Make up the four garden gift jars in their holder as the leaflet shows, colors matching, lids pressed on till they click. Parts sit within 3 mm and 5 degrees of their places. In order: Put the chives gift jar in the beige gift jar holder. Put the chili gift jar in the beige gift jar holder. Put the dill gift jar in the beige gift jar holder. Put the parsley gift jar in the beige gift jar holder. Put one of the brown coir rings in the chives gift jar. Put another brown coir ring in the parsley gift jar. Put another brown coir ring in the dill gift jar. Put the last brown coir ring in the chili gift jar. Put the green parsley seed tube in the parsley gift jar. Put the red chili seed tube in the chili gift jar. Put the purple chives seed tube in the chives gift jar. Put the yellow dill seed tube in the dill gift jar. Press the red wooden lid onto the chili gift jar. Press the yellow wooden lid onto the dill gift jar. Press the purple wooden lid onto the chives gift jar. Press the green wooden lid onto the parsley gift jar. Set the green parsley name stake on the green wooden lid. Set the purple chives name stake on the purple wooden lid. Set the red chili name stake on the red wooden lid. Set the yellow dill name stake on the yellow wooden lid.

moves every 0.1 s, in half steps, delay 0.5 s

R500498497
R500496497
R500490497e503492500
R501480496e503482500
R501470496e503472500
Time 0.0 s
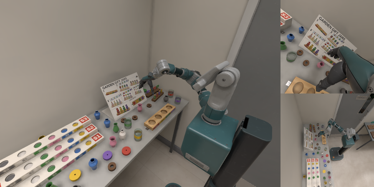C532 R517623457501600500424501565096t515488623i521606624m504606625r487607622l472604602e604605474

R501460496e501466501
R500452497e501458501
R500444497e500450500
R500444497e501448499
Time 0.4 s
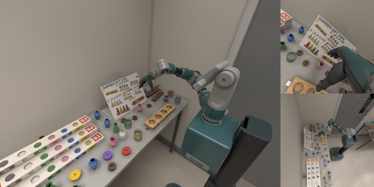C532 R516622457501600500424501565096t515488623i521606624m504606625r487607622l472604602e604605474

R501452496e503456500
R501456496e501460501
R500452497e501456501
R498450496e503452500
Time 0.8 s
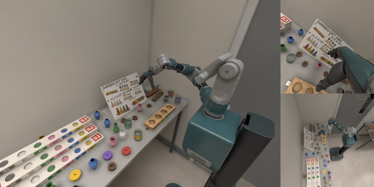C532 R517613457501600500424501565096t515488623i521606624m504606625r487607622l472604602e604598474

R500458494e503458500
R501462496e503464500
R500460497e503464500
R500460497e501466501
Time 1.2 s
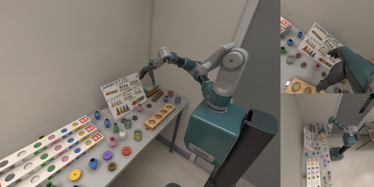C532 R517603457501600500424501565096t515488623i521606624m504606625r487607622l472604602e604588474

R500458497e501462501
R501454496e503456500
R501458496e504458501
R501458496e503458500
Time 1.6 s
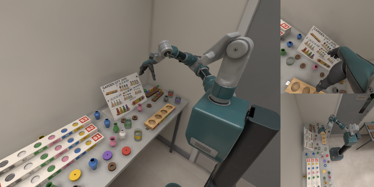C532 R517595457501600500424501565096t515488623i521606624m504606625r487607622l472604602e604579474

R500454497e503458500
R500458497e503462500
R500462494e501466501
R500458494e501462501
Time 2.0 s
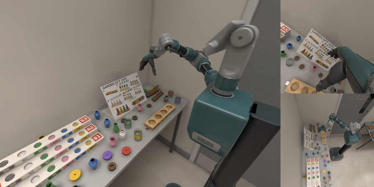C532 R517586457501600500424501565096t515488623i521606624m504606625r487607622l472604602e604571474

R500452494e503456500
R500458497e503462500
R500464497e504466501
R500460497e504462501
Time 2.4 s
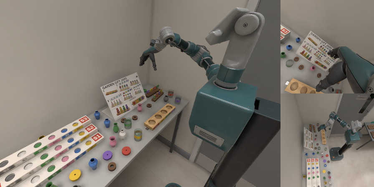C532 R517578457501600500424501565096t515488623i521606624m504606625r487607622l472604602e604562474

R501458496e504460501
R501460496e504460501
R501466496e506462503
R501474496e503470500
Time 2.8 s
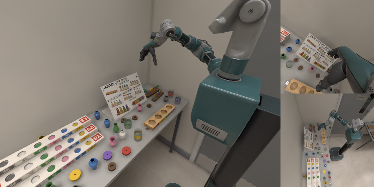C532 R517570457501600500424501565096t515488623i521606624m504606625r487607622l472604602e604554474

R500484497e503484500
hold
hold
hold
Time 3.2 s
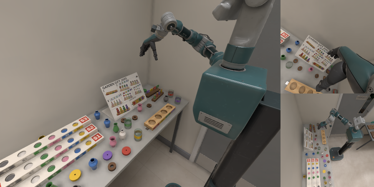C532 R517562457501600500424501565096t515488623i521606624m504606625r487607622l472604602e604546474

hold
hold
Ri501500500r500495501
Rm501500500r500472499l501485506
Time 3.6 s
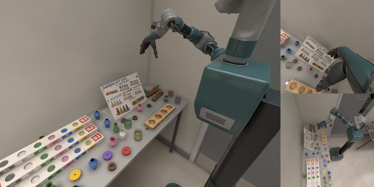C532 R517559457501600500424501565096t515488623i521606624m504606625r487607622l472604602e604542474

Ri502500500m502500500r501440477l505454502
Rr502442452l507437477
Rr505468448l506454454
Rr502493469l504483460
Rl501499481
Rr500500498l500501494
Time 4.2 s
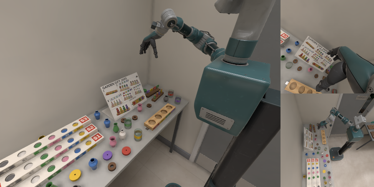C532 R517559457501600500424501565096t515488623i522605624m504606625r487587622l473595607e604542474

R500498494r500500498l501500496
R498500493499500501500l500501497
R494502486496498502500
R489506479489496503500
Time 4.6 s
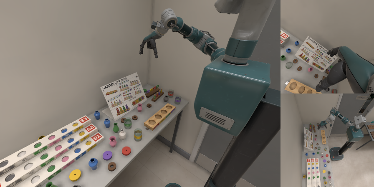C532 R517559457501600500424501565096t515488623i523606624m506606625r490540568l478538565e604542474

R483510471483494504500
R479512464476492505500
R475514456472490507500
R472512447465490509500
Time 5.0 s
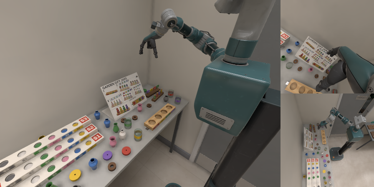C532 R516559456500600499424501565096t515488623i523606624m506606625r490540566l479539560e604542474

R468510441458490510500e485540502
R465504435452490513500e485550502
R466500431447490514500
R466492428438492514500
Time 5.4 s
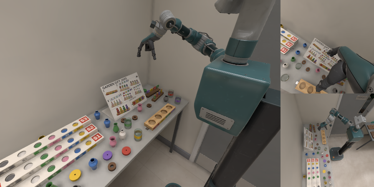C532 R512562451498599486421507561096t515488623i523606624m506606625r490540566l478539560e602544474

R466480428433494514500
R466470434426496516500e488564495
R468458443419498515500e487574491
R469446460411502514500e488580486
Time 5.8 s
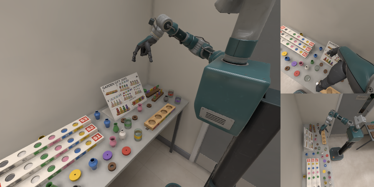C532 R506563438492590458416517552096t515488623i523606624m506606625r490540566l478539560e599551475

R469434480406506514500
R472428504399508513500
R477422534389510509500
R483420566380512507500
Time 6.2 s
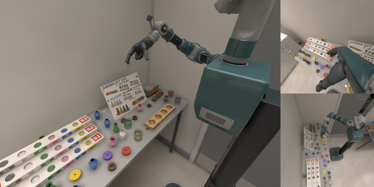C532 R498558423487559421412529537096t515488623i523606624m506606625r490540566l478539560e596561474

R491426592376510502500e507586466
R503436609377504501500e510576466
R513448615381498499500e509566467
R520462614388492498500e506558467
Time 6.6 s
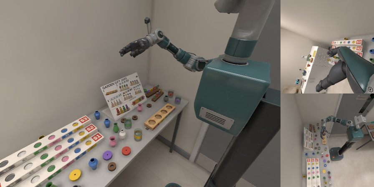C532 R492542421480496402410539517096t515488623i523606624m506606625r490540566l478539560e594577471

R523474608394484497500e504550469
R523484602397478500500e502542472
R521496595400472500500e500538473
R518508587402468500500e502534474
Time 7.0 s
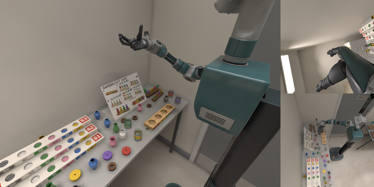C532 R491525442476425439409540487096t515488623i523606624m506606625r490540566l478539560e595593465

R515520581405466500500e502532474
R510534575408462500500e502530474
R504546566409460501500e502530474
R501556555411458502500e503528476
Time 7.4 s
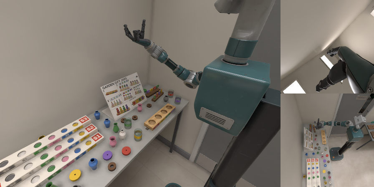C532 R495520467478403503413519454096t515488623i523606624m506606625r490540566l478539560e597603459

R498562541412456501500
R496568531416454499500
R497574521418454501500
R498588517416454499500
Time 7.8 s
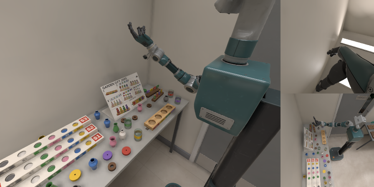C532 R498526486470423556428481434096t515488623i523606624m506606625r490540566l478539560e597609454

R505610513411452494500e527530468
R523648519406454484500e548534463
R552686529407464474500e570534459
R580706540418480462500e586526462
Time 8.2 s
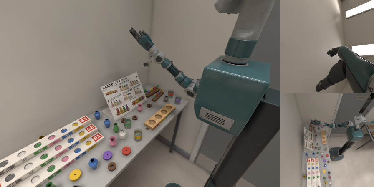C532 R496541496448465578448440439096t515488623i523606624m506606625r490540566l478539560e598615449

R602706545431496453500e588514467
R619696544441506449500e587506471
R633682538447512448500e584498474
R644664532451516450500e578492477
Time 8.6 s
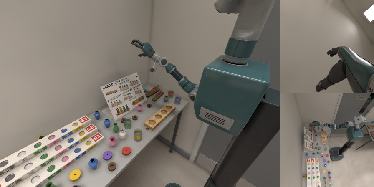C532 R498568500425516564458414472096t515488623i523606624m506606625r490540566l478539560e604621443

R648644525455520451500e573488480
R648624516458522454500e566486484
R642604508463524458500e560482488
R633586503467522462500e553482486
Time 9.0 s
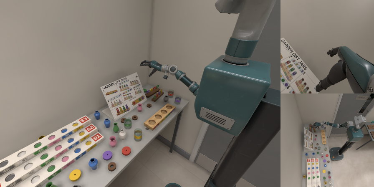C532 R520611508436564543434426511096t515488623i523606624m506606625r490540566l478539560e622625435

R623570499472522466500
R610556495475520471500
R596542493479518475500
R580530492484516479500
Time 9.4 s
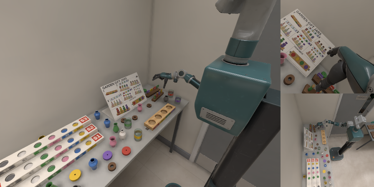C532 R551640512465591524418458540096t515488623i523606624m506606625r490540566l478539560e637624430

R563522493486514482500
R546514494490510488500e510494498
R528508496494506492500
R514502497
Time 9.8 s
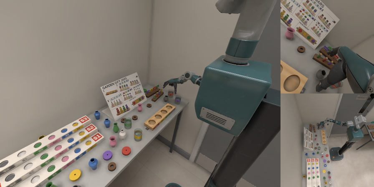C532 R576655511488599509420485558096t515488623i523606624m506606625r490540566l478539560e647620427

hold
hold
hold
hold
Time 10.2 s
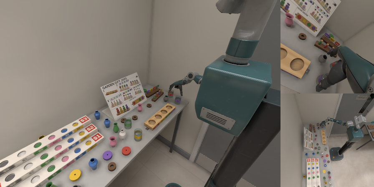C532 R589659510499600500424499565096t515488623i523606624m506606625r490540566l478539560e652618426

hold
R498496496
hold
R500498494
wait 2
R501498501i500498501
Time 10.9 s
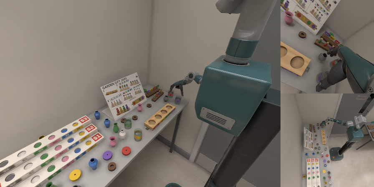C532 R590659510500600500424500565096t515488623i523606624m506606625r490540566l478539560e652617426

R513502515t500506501i500491501m500494500
R528504531t500511501i500486501m500488500
R545508549t500511501i501488500m500488500
R552514559t500512500i501490500m500488500
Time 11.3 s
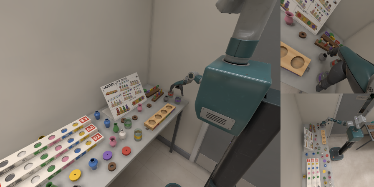C532 R590659510500600500424500565096t515488623i523606624m506606625r490540566l478539560e652617426

R542528546t500505500i500496500m500494500
R527540527t500506500i500496500m500495500
R510542507t500504500i500499500m500499500
R503532500t500515500i500494500m500494499r500500498l501500498
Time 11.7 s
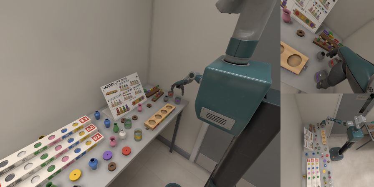C532 R594660514500600500424500565084t515496624i523593626m506598625r490540566l478539560e652617427

R500516497t500502500i500499500m500499500r499500500l501500500
R500504497t500511500i499494500m500493500r500500499l501500499
Rt500495500i500502500m501500501r500500501l500500501
hold
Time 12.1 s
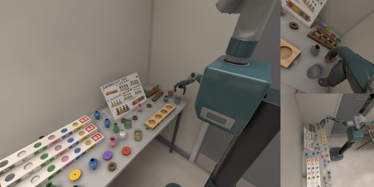C532 R601666523500600500424500565068t515505624i524587626m506589625r490540566l478539560e650615432

hold
hold
hold
R500500497
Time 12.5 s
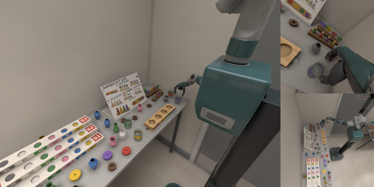C532 R601670523500600500424500565053t515514625i523582626m506584625r490540565l479539559e649616432

R500516494
R500532492
R500544492
R498544493
R498538496
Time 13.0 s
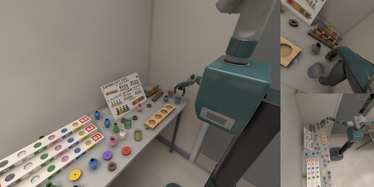C532 R601670523500600500424500565062t515508625i524585626m507585626r490540566l479539560e649616432

R500526497500502500500
R500512497
hold
hold
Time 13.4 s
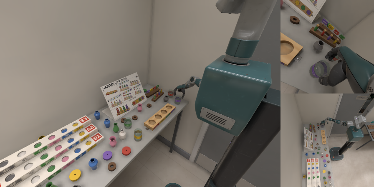C532 R601677522500600500424500565062t515508624i524585626m507585626r490540566l479539560e648617431

Rt500503500i500498500m500497500
Rt500505500i500496500m500495500
Ri500496500m500495500
Rt500504500i500495500m500494500
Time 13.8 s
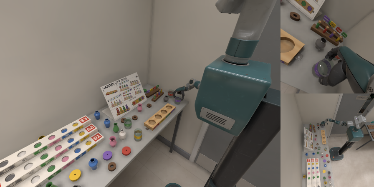C532 R601681522500600500425500566062t515508624i524585626m507585626r490540566l479539560e645619431

Rt500504500i500495500m500494500
Rt500499500i500495500m500499500
Rt500501500i500499500m500498499
Rt501518497i499493499m499491497r500500499l500500499
Rt503536491i498484497m499482495r500500497l500500497
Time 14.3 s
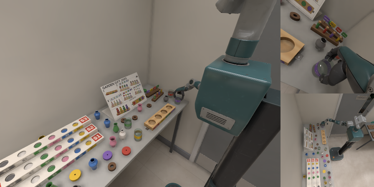C532 R601681522500600500425500566054t515512625i524581626m507581626r490540566l479539560e645619431

Rt504547484i498477495m499477492l501500497
R500494497i498477494r500500497
R497474494t504546484i498475494m500475492r500500497l501501498
R492454488500502500500l500500498
R475446469500510500500t504546483r500500497l500500498
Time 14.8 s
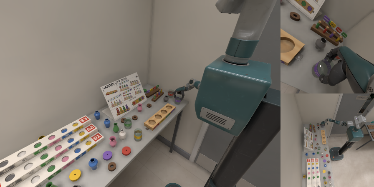C532 R601682522500600500425500566049t515514624i524578626m506578625r490540565l479539559e645619431

R455452448500518500500r500500497l500500498
R435458429500524500500e495530449
R424464417500528500500r500501498l500501498
R418468414499530501500
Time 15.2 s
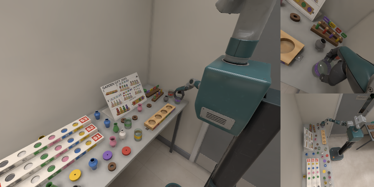C532 R601679522500600500425500566047t515515624i525577625m506577625r490540561l479540556e646619431

R423472418499530501500
R438488435500524500500m499475491r499501499l500501499
R457508452500516500500
R478524474500508500500
